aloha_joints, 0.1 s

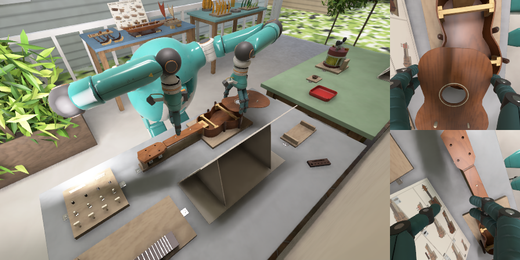R joints 123 78 -63 117 114 -102 -83, 423 -193 196, 0 0 -100, -90 43 0, 48, tips 0 -33 145, 12 32 147, -12 32 147. L joints 129 75 -80 126 -68 84 -111, 397 138 132, -2 -6 -100, -99 17 1, 117, tips 0 68 146, 12 -66 147, -12 -66 147. Torso joints 366. Base. Camera 876 -440 646, -59 43 -68, 61 79 -3
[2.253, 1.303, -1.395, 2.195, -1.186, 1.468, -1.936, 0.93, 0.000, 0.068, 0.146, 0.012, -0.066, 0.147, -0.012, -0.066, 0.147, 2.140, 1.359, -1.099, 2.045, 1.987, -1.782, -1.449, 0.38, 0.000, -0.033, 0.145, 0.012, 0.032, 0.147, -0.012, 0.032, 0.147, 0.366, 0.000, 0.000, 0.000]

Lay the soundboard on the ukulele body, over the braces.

[2.261, 1.256, -1.395, 2.199, -1.193, 1.461, -1.863, 0.81, 0.000, 0.051, 0.149, 0.012, -0.052, 0.150, -0.012, -0.053, 0.150, 2.139, 1.361, -1.099, 2.045, 1.987, -1.782, -1.450, 0.38, 0.000, -0.033, 0.145, 0.012, 0.032, 0.147, -0.012, 0.033, 0.147, 0.366, 0.000, 0.000, 0.000]
